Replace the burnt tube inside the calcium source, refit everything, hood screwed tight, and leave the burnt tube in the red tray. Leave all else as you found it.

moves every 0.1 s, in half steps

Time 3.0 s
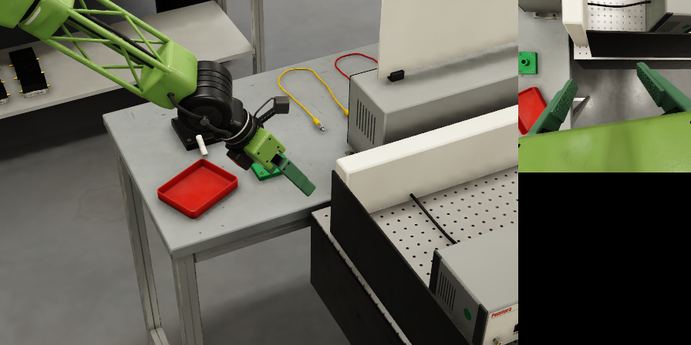C539 R503745545554583515555479419104e378624519

hold
B500500506
B500500521
B500500538
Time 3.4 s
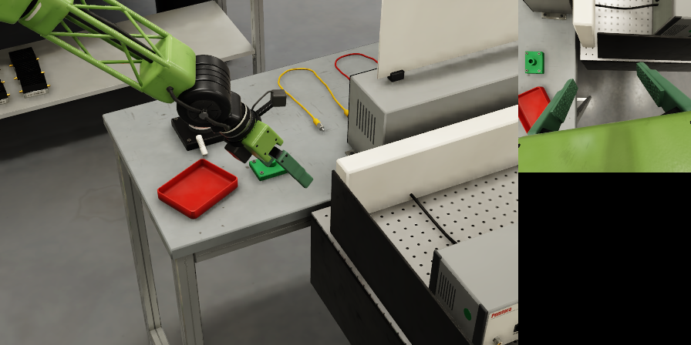C539 R501745553553583518558479422104e377624521

B500500549
B500500547
B500500534
hold
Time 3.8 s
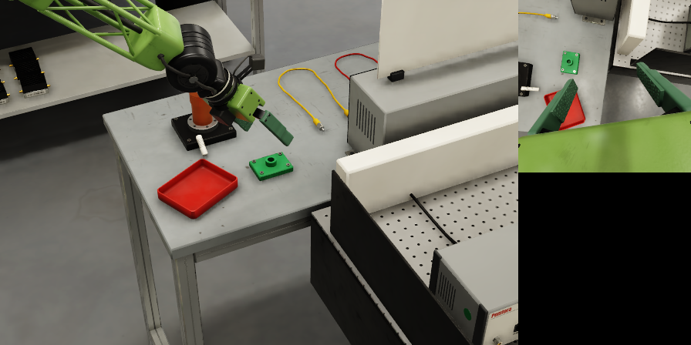C539 R493745580551583523567479429104e373624534

hold
hold
hold
hold
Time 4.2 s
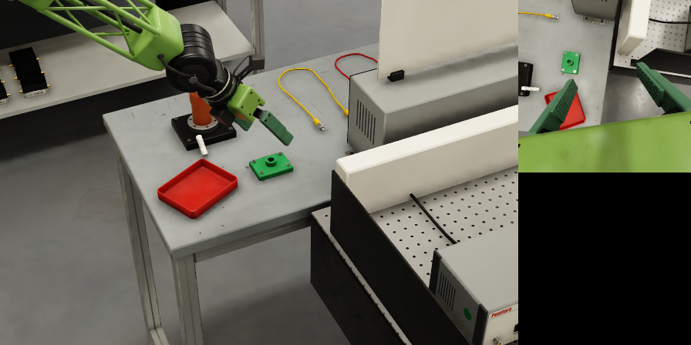C539 R493745579551583523567479429104e373624534

R495504515500498503500
R491508535499498507500
R482512561500496513500
R475516581499494517500
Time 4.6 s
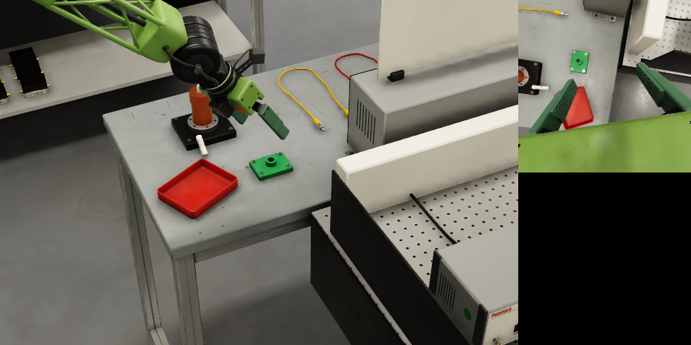C539 R491747588545586524570483430104e374625538

R469518592496492520500
R464520598495492522500
R458518598495494522500
R454518597493494523500
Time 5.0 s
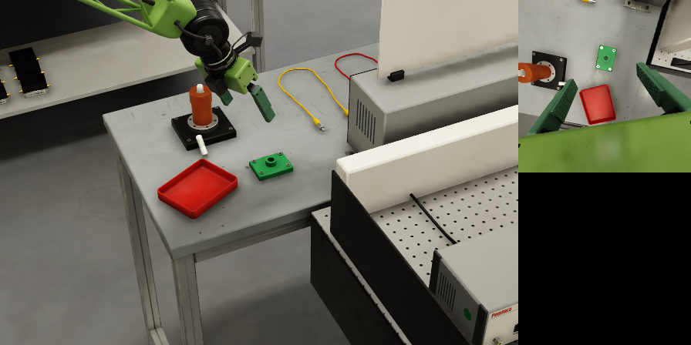C539 R484751606532592523575491434104e377630549

R449516593492494522500
R448516592490494521500
R443512591487496521500
R440512589485496521500
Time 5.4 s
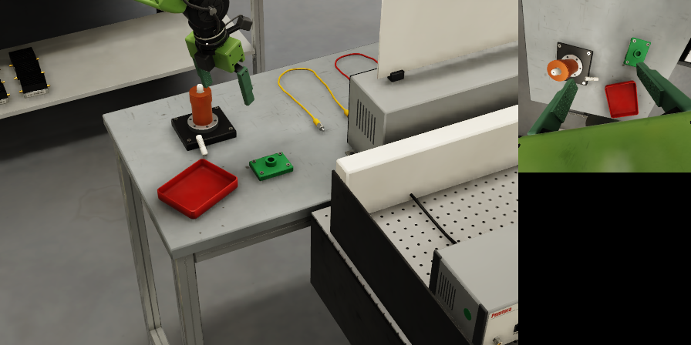C539 R471754629514598515578499437104e378635562

R439510584483496520500
R438506579483498517500
R446506564484500513500
R457502547487500510500
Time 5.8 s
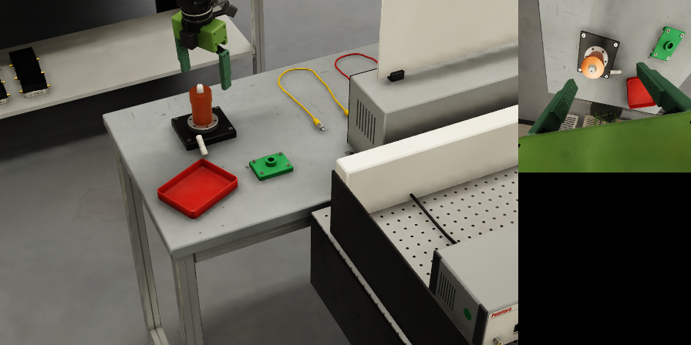C539 R459755644503600503579500439104e377641576

R473502529492500506500
R484502518496500505500
R491498508
R496500505
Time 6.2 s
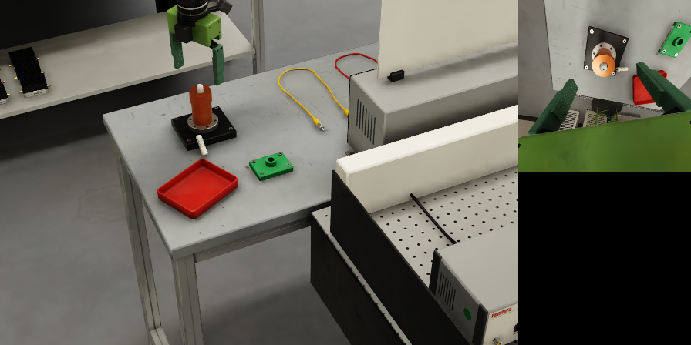C539 R456756648500600500579500439104e376643580

hold
hold
hold
hold
R500516500500500500466
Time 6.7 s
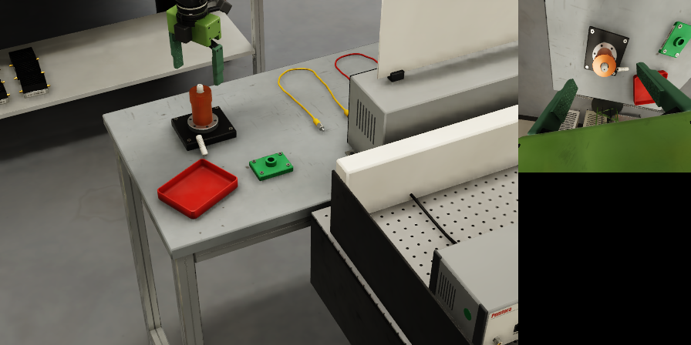C539 R456756648500600500579500439104e376643580

R502534501
R502558501
R500572503
R500570503498498499500
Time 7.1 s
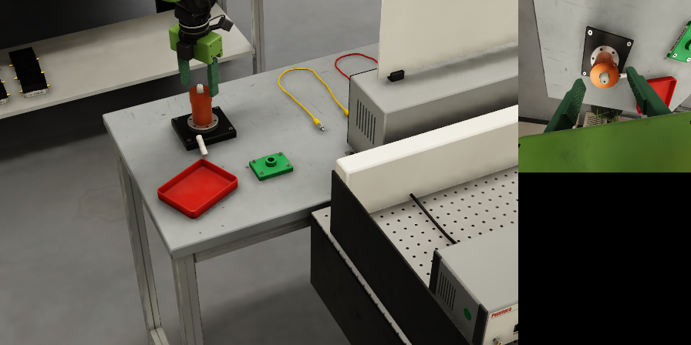C539 R456769648500600500579500439070e379646583

R500558500
R498538499500500500500
R500524500
R500510500
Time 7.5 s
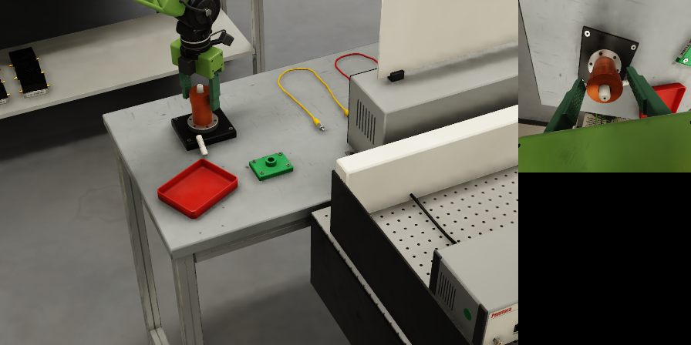C539 R456776648500600500579500439070e382650585

R500504500
hold
R500502500500500500469
R500500500
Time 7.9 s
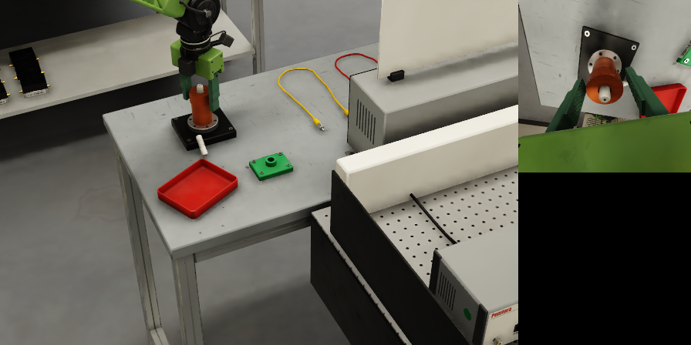C539 R456777648500600500579500439067e382650585

hold
hold
hold
hold
